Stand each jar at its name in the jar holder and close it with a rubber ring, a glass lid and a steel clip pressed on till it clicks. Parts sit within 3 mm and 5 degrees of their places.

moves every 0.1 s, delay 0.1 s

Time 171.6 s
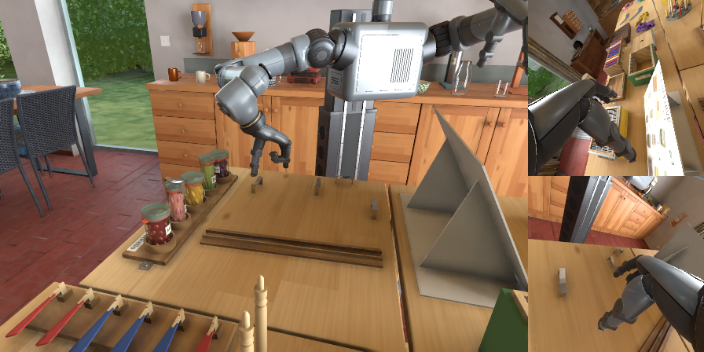C525 R507587455500600500589500546057t517496624i528596625m506544574r487540567e475538527 L621518421501600500476500597096t517513622i529394623m506393625r482393621e685490497

R528506515500481499500e500496493
R528506516500481499500e498485491
R529506517500481500500e499488490
R531506517500481500500e502497488
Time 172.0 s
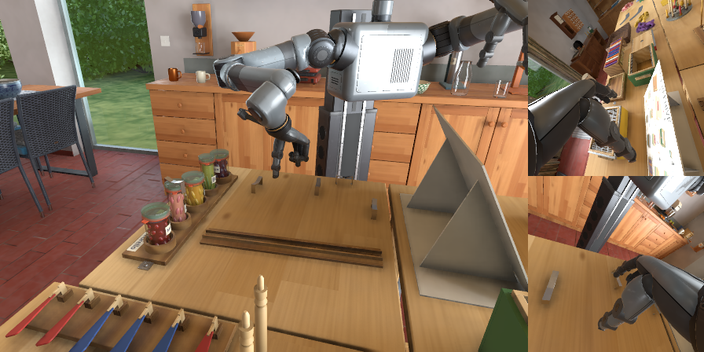C525 R519590462500600499572501570057t517496624i528596625m506544574r487540567e475535524 L621518421501600500476500597096t517513622i529394623m506393625r482393621e685490497

R533507518500481500500
R534508519500481500500
R534511519500482499500
R532514517500485499500
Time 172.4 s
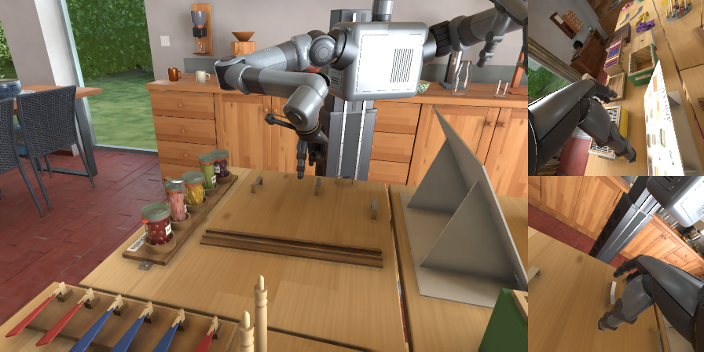C525 R534594469499600499549501587057t517496624i528596625m506544574r487540567e476535519 L621518421501600500475500597096t517513622i529394623m506393625r482393621e685490497

R522516512500490499500
R511514506500495499500
R504508502
R501503501
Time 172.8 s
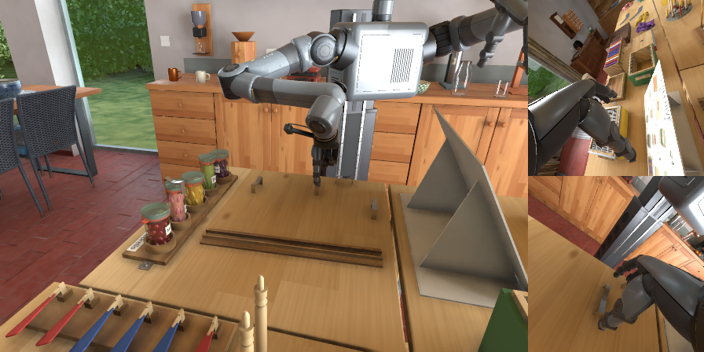C525 R542600474500600500537500593057t517496624i528596625m506544574r487540567e479541514 L621518421501600500476500597096t517513622i529394623m506393625r482393621e685490497

hold
hold
hold
R500505500t500504500i499494500
R500510500
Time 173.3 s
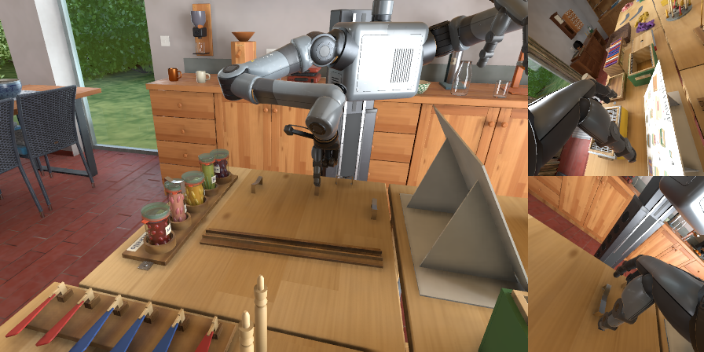C525 R542600474500600499537501593057t517496624i528596625m506544574r487540567e479541514 L621518421501600500476500597096t517513622i529394623m506393625r482393621e685490497

R500514500500500501500i499494500
R500515500t500503499i499494500
R500512500t500503500i499494500
R500509500t500504500i499494500
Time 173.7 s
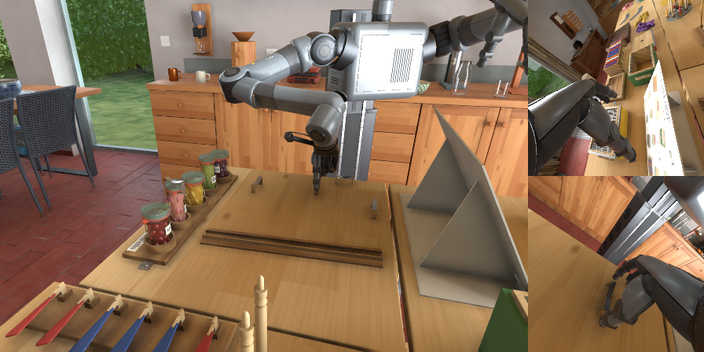C525 R542606474499600500537501593048t517501624i527588625m506544574r487540567e480544514 L621518421501600500476500597096t517513622i529394623m506393625r482393621e685490497

Rt500505500i500494500
Ri500495500
Rt500504500i500495500
Rt501516500i499484498m500500499r500500498
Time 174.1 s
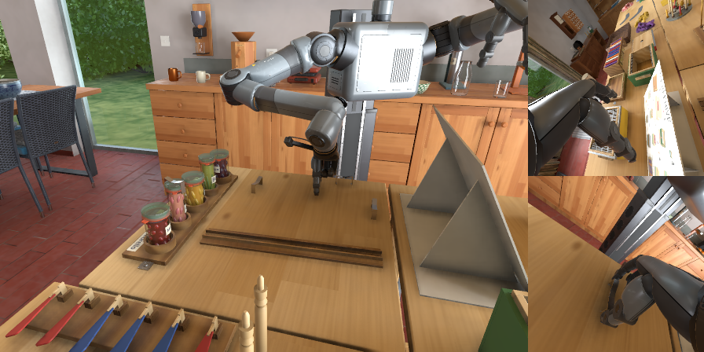C525 R542608474499600500537501593041t517505624i527581625m506544574r487540567e481545514 L621518421501600500476500597096t517513622i529394623m506393625r482393621e685490497

Rt502534495i497468491m500500497r500500497
Rt504549488i496456483r500500497
Rm500500497r500500497
Rt508549487i496455482m500500497r500500497
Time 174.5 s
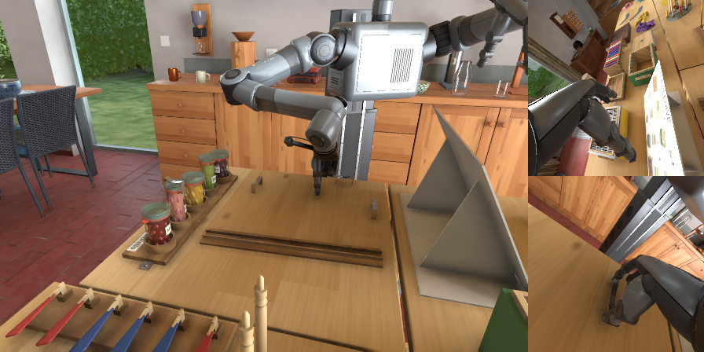C525 R542608474499600499537501593037t513508623i526579625m506544572r487540564e480545514 L621518421501600500476500597096t517513622i529394623m506393625r482393621e685490497

Rt511548487i496454481m500500497r500500497
R500499500m500500497r500500497
R500494500500501500500
R497488499500502500500t512547487m500500497r500501497
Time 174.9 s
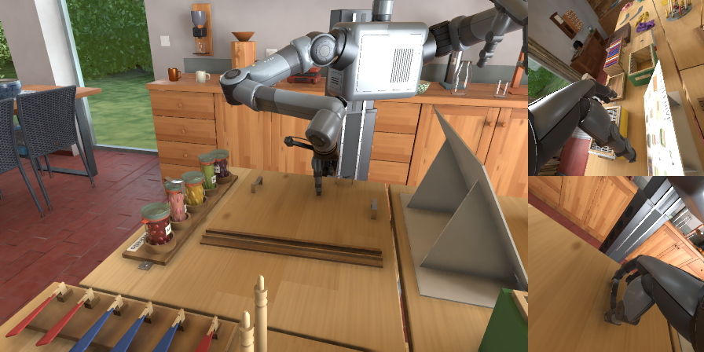C525 R542608474499600499537501593036t511509623i527579625m506544568r487540560e480545514 L621518421501600500476500597096t517513622i529394623m506393625r482393621e685490497

R485482495500506500500
R473479491501510500500m500500497
R462479487501514500500m500501498r500501499
R456481484500517500500
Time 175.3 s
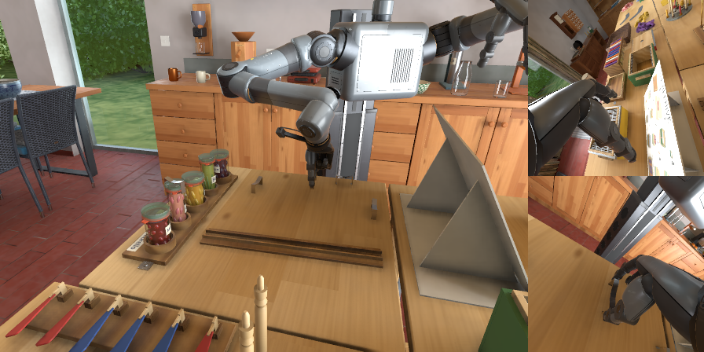C525 R536601472499600500545501589036t514509624i527580625m506544565r487541558e478539517 L621518421500600500476500597096t517513622i529394623m506393625r482393621e685490497

R456483484500519500500
R459485486500519500500
R461486486500519500500
R463486487500519501500t510548486m500500499r500501499
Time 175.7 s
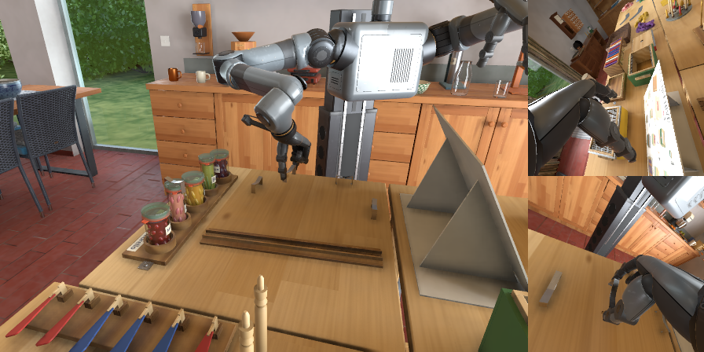C525 R517593465500600500567500574037t514509624i527580625m506545564r487542557e474531526 L621518421501600500476500597096t517513622i529394623m506393625r482393621e685490497

R464486487500519501500
R464486487500519500500
R465487487500518500500
R465487487501518501500e499496502
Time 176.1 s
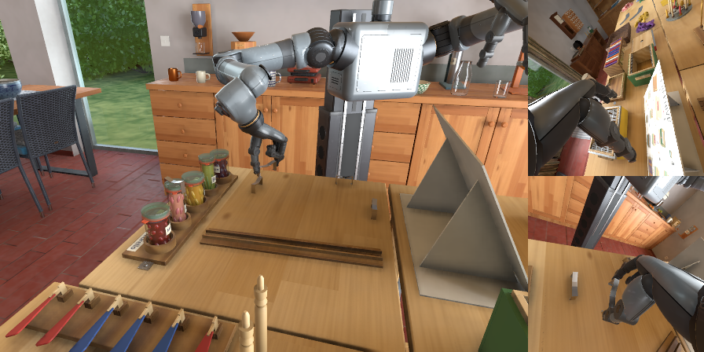C525 R501587460500600499586500552037t515510624i527580625m506545563r486543556e473531531 L621518421500600500476500597096t517513622i529394623m506393625r482393621e685490497

R464486487501519501500t510547486e499494501
R463486487500519501500e499494499
R463486487499519500500
R462486486499519500500
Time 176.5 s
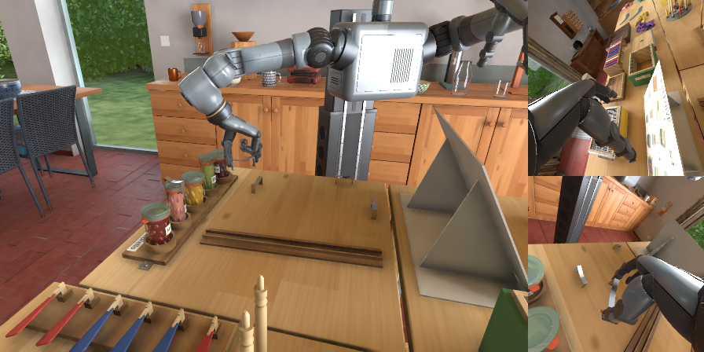C525 R485581454500600500597500525037t517510624i527581625m506545563r486543556e473529531 L621518421501600500476500597096t517513622i529394623m506393625r482393621e685490497

R459487484500518501500
R456490484500518501500
R456496484500516501500e502492481
R460503486500514501500e503494479
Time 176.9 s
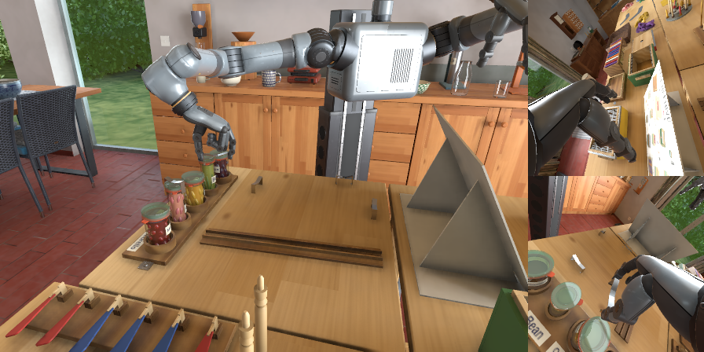C525 R468575448501600500600499497037t518510624i527581625m506545563r486543556e473528527 L621518421501600500476500597096t517513622i529394623m506393625r482393621e685490497

R474508490500510501500e503498485
R488512496500506501500
R496509499
hold
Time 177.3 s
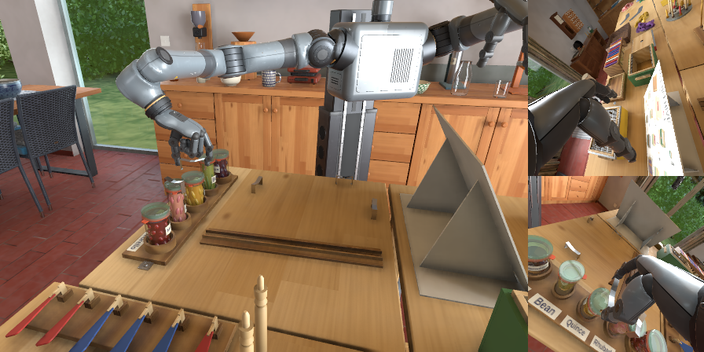C525 R456578444501600500598499481037t518510624i527581625m506545563r486543556e474527520 L621518421501600500476500597096t517513622i529394623m506393625r482393621e685490497

R501500500
hold
hold
hold
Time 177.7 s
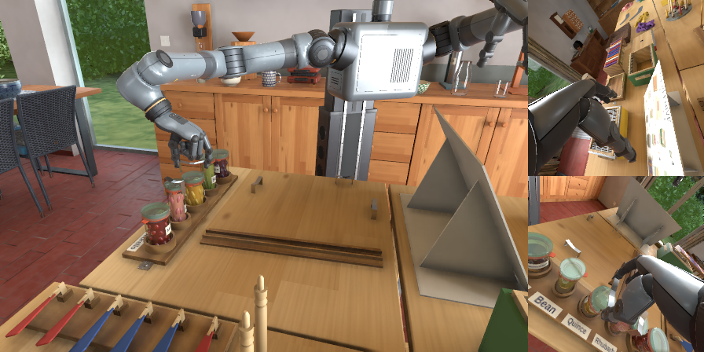C525 R455579444500600500598500481037t518510624i527581625m506545563r486543556e474528520 L621518421501600500476500597096t517513622i529394623m506393625r482393621e685490497

R500504500499500500500
R500510500
R500514500
R500515499
R500511499t506546487i496452481
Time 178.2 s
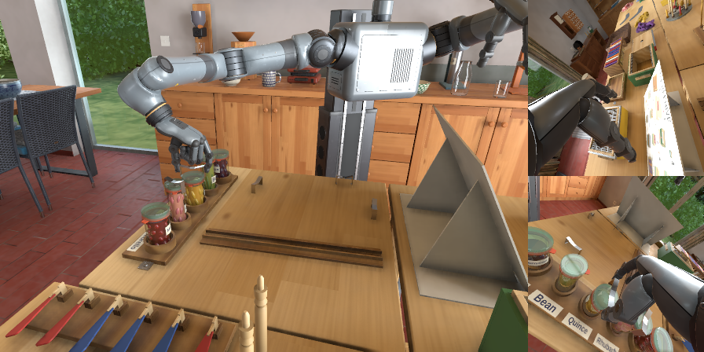C525 R455583444500600499598500481037t518510624i527581625m506545563r486543556e475529520 L621518421501600500476500597096t517513622i529394623m506393625r482393621e685490497

R500508501
R500504501
hold
hold
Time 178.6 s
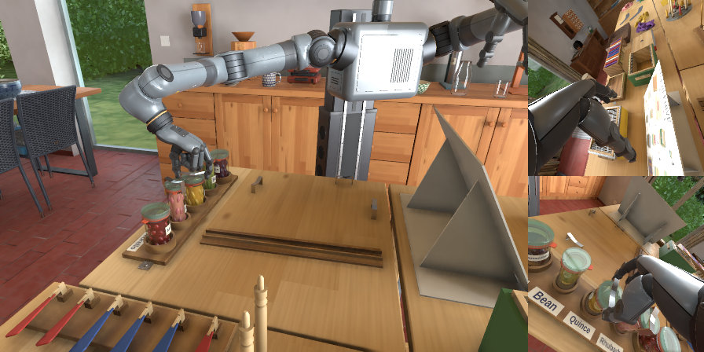C525 R455587444500600499598500481037t516510624i527581625m506545563r486543556e475531520 L621518421501600500476500597096t517513622i529394623m506393625r482393621e685490497

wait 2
R500500499
R500500498
R500503498t509546486
R500507499
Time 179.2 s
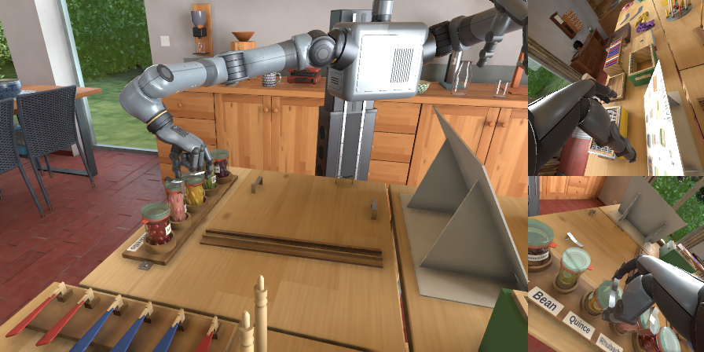C525 R455587444500600499598500481037t516510624i527581625m506545563r486543556e475531519 L621518421501600500476500597096t517513622i529394623m506393625r482393621e685490497

R500510500
R500512499
R499514499
R499515499t504548487i496454482
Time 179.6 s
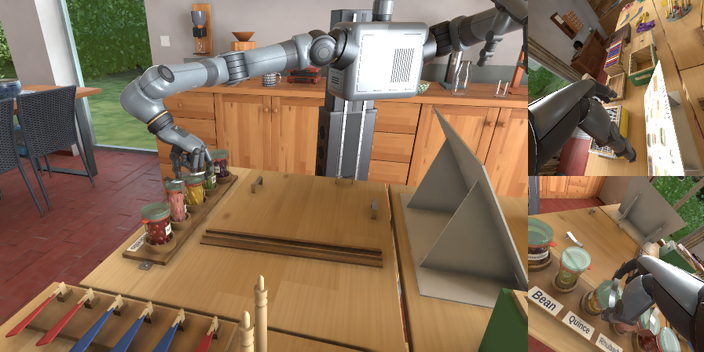C525 R455587444500600499598500481037t517509624i527580624m506545563r486543556e476532519 L621518422500600500476501597096t517513622i529394623m506393625r482393621e685490497

R499517500
R499517499
hold
hold
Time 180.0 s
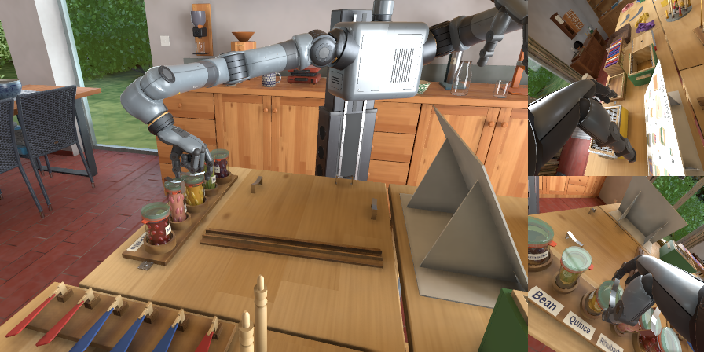C525 R456588444499600498598500481037t516509623i527580624m506545563r486543556e476532519 L621518422500600499476501597096t517513622i529394623m506393625r482393621e685490496

R499511499
R499504499
R500500499
R501496500
